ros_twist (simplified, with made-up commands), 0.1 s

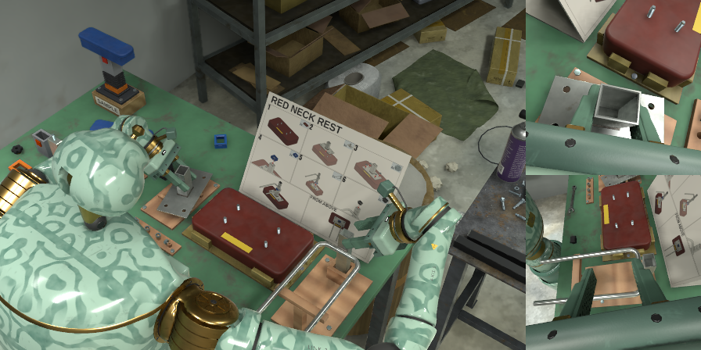R 470 -295 261, -7 74 -67, 100 9 -1, 47. L 503 238 60, 21 -69 -70, -95 -30 0, 35. Base. Camera -290 -664 1298, 54 44 -72, 61 -79 -2

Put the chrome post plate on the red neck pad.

right_twist: {linear: {x: 0.000, y: 0.000, z: 0.000}, angular: {x: 0.00, y: 0.00, z: 0.00}}
right_gripper: {position: 0.047}
left_twist: {linear: {x: -0.007, y: -0.033, z: 0.158}, angular: {x: 0.13, y: 0.05, z: 0.17}}
left_gripper: {position: 0.025}
cmd_vel: {linear: {x: 0.000, y: 0.000}, angular: {z: 0.00}}
